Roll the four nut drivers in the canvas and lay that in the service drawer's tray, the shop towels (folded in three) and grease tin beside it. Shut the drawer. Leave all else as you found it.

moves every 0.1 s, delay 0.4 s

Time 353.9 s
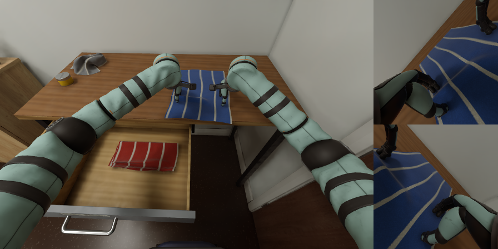C551 R537600364500600501507499600043t512511605i518566605m504567605e582578285 L491600367500600501493501400030t513480603i518439605m503435605e435568293 E500536

R500499499500500500500t500489501i500507501 L500499499t500506501i500496500m500498500
Rt500490501i500505500 Lt500507501i500495500m500498500
Rt500492501i500504500 Lt500506500
Lt500506500i500499500
Ri500499500
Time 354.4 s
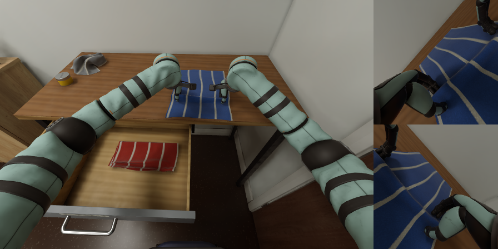C551 R537600364500600501506499600032t513519604i518563605m504564605e582578285 L491600367500600502493502400029t513480604i518439605m503437605e435568293 E500536

R500500499t500497500 Lt500504500
Rt500499500
Lt500500501i500501500
R500501499i500499500 L499500499t500494500i500503500m500501500
Rt500501500 L499501499t501490499i500506499m500503500
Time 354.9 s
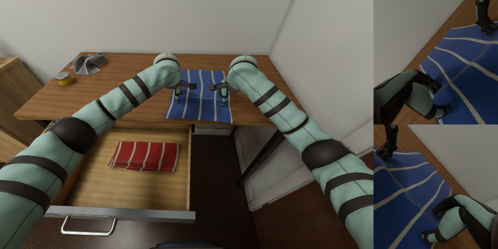C551 R537600363500600501507499600042t513510605i518565605m504565605e582578285 L491600367500600501493501400040t513488604i518435605m503435605e435568293 E500536

R500502499t500502499 L499502499t501489498i500506499
Lt500492499m500503500
R500502499t500502499 L500502500t500497500
R500503499t500503500 Lt500501500m500502500
Lt500502501i500499501
Rt500503500
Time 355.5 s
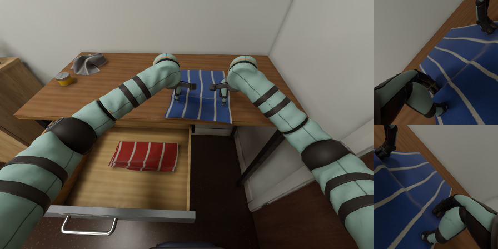C551 R537600364499600501507499600041t513511604i518565605m504565605e582578285 L491600367500600501493502400026t513478603i518442604m503438605e435568293 E500536

Rt500503500m500499500 L500502499t500503501
Rt500504500i500499500m500498500
Rt500506500i500496500 Li500498500
Rt501511499i500493499m500497499 Lt500505501i500497500m500499500
R500502500t501515498i500490498m500495499 Lt500506501i500496500m500498500
Rt501512498 Lt500507501
R500502499t500506499i500496499m500497500 Lt500508501i500497501m500498501
R500502499t500500501i500499501m500498501 Lt500509501i500497501
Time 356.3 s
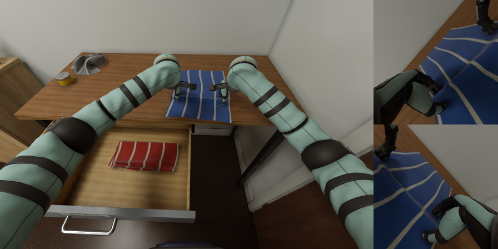C551 R537600364499600501506499600032t513517604i518560605m504563605e582578285 L491600368500600502493502400025t513478604i518440605m503439605e435568293 E500536

R500502499t500497501i500501501 Lt500509501
Rt500496501 L499502499t500508501
R500503499t500497501m500498500 Li500498500
R500504499t500497501
hold
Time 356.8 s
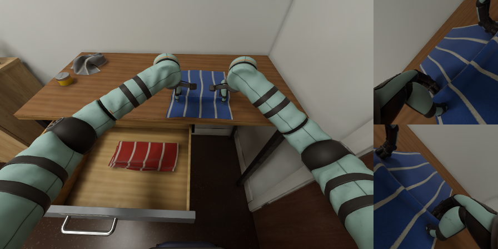C551 R537600364499600501506499600019t513525603i518555604m504559605e582579285 L491600367500600502493502400033t513483604i518438606m503437605e435568293 E500536

Rt500496501m500500501 Lt500502500i500501500
Rt500495501i500503501m500502501 Lt500494499i500505499m500502499
R500503499t500493501i500505501m500503501 Lt500489498i500508498m500504499
Rt499492502i500506501m500505501 Lt501485497i500509498m500505499
Ri500506500 Li500507499
Rt500493501i500506500m500504500 Lt501493499m500503500
Rt500492501i500505501m500503501 L500502499t500500501i500501501
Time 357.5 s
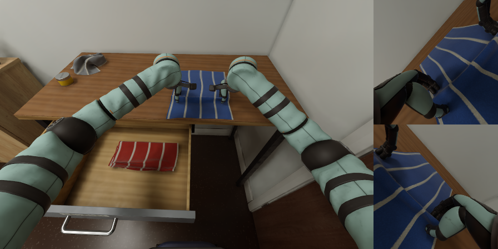C551 R537600364499600502506499600021t513524603i518556605m504558605e582579285 L491600367500600501493501400030t513482604i518441605m503438605e435568293 E500536

Rt500491501i500502501 Lt499503502i500499501
Rt500491501i500500501m499502501 Lm500501501
Rt500492501i500499500 L500503499t499503501
Rt500498500i500498499m500501500 Lt499504501m500502501
Rt500505499i500495499m500498499 Lt499505501i500498500m500500501
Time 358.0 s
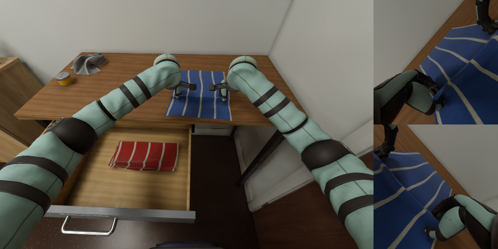C551 R537600364499600501506499600030t513519604i518563606m504562605e582578285 L491600368500600502493502400014t514472603i518447604m503443604e435568293 E500536

Rt501510499i500493499m500497499 Lt499507502i500495501m500498501
R500503500t501514498i500492499m500495499 Lt499508502i500494501m500497501
Lt500508502
Rm500497500 Lt500509501i500496500m500497500
R500503499t500501500m500498500 Lt500510501i500496500m500497500
Rt499498501i500500501 L499503499t500511501
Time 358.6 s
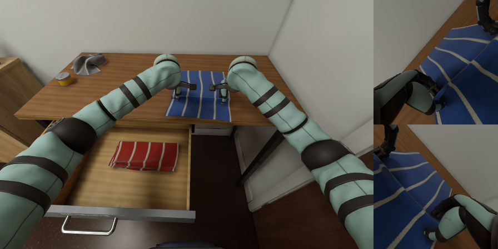C551 R537600364499600501506499600026t513521604i517557605m503560605e582579286 L491600368500600502493502400017t513474603i518444605m503443605e435568293 E500536

Rt499496501m500500501 Lt500509501i500499501m500499501
Rt499495501i500502501 Lt500503501m500499501
Rt500493502i500504501m500502501 L499502499t500495500i500503500m500501500
Rt500492502i500505501 Lt501488498i500507498m500503499
Lt501486497i500508498m500504499
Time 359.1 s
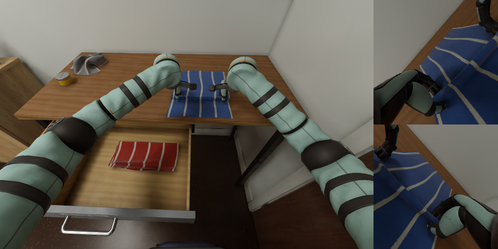C551 R537600364499600502507498600013t513530603i517554604m503556604e582579285 L491600368500600501493501400026t513478604i518440605m503440605e435568293 E500536

Rt500492501i500505500m500502500 Lt501491498i500505499
Rt500491501i501505500 L500502499t500498500i500501500
Rt500490501m500502501 L500502499t499503501i500499501
R501503499t500490501 Li500498501
Rt500491501i500502501 L500503499t499504501m500500501
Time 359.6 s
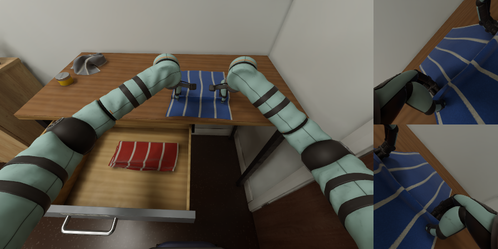C551 R537600364499600502506498600019t513526604i517556605m503557605e582579285 L491600368500600502493502400012t513469602i518446604m503443604e435568293 E500536

Rt500497501i500499501m500499501 L500503499
R500503499t500503500i499499500m500499500 Lt500505502i500497501
Rt501510499i499495499m500497499 Lt500506502
Rt501515496i499491497m500495498 Lt500507502
Ri500492498 Li500499501m500501501
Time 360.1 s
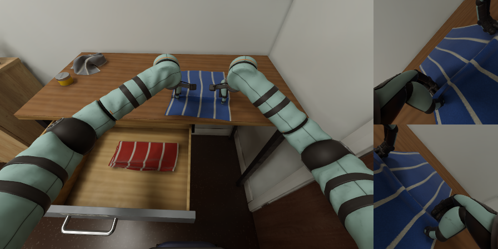C551 R537600364499600501506499600027t513519604i518560606m503558605e582579285 L491600368500600502493502400012t513470603i517447604m503444604e435568293 E500536

Rt501510497m500497499
Ri500497500m500498500 Lt500504501i500501500m500502500
R500502499 L500503498t500499500i500501500m500501500
Ri500498500m500498500 Lt500494499i500504499m500502500
Rt500502500i500497499m500498500 L499502498t501492498i500505498m500502499
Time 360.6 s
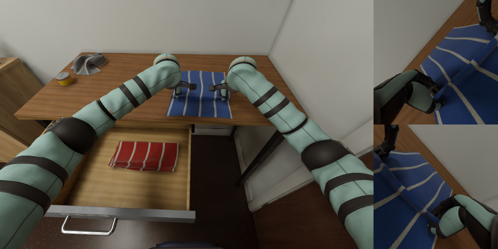C551 R537600364499600501506499600007t514533601i517552603m503553603e582579285 L491600368500600502493502400013t513472604i517447605m503445605e435568293 E500536

L499502499t501491497i500506498m500503499
R500503499t500502500m500498500 Lt501493498i500505499
Rt500503500i500498500 Lm500502500
L500502498t500495498i500504499
Ri500497500m500499501 Lt500494498i500504499m500502500
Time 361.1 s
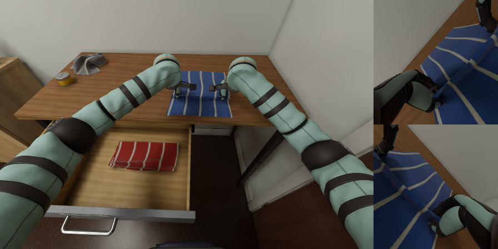C551 R537600364499600502506498600001t514536601i517549603m503550603e582579285 L491600367500600502493502400003t513465602i517451604m503448604e435568293 E500536

Rt500503499m500498500 L500502499i500505499
Rt500504499i500496499 Lm500502500
R500503499m500498500 Lt501494498
Ri500496499 L500503499t501493498m500502500
Li500505498
Rt500505498i500495499m500498500
Lt501492497i499506498m500502499
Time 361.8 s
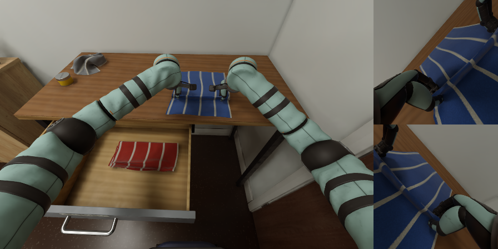C551 R537600364499600502507498600000t514536602i518549604m503549604e582579285 L491600368500600502493502400000t514464603i518452604m503451604e435568293 E500536

L500502499
Rm500498500
R500503499 Li500506498
hold
Rt500506498
Lm500501500
Ri500495499
Rm500497500
R500501499 L499500499
R500498499499501499500i499494498m500497499 L499497499499501500500
R500493499t500508497 L499493499
R500488498499501500500 L499487499
R500482498 L500482498500501500500
R500479499 L500480498499501500500
R500476500 L499476500
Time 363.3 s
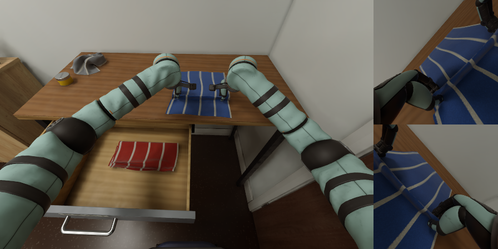C551 R537600363500600501507499600000t514535602i517548604m503547604e582578285 L491600367500600501493501400000t513464603i518453604m503452604e435568293 E500536

R500473501499500500500 L499473501
R500472500 L500472500
R499471499 L500471499
R499470499 L499471498
R499470498 L499470498
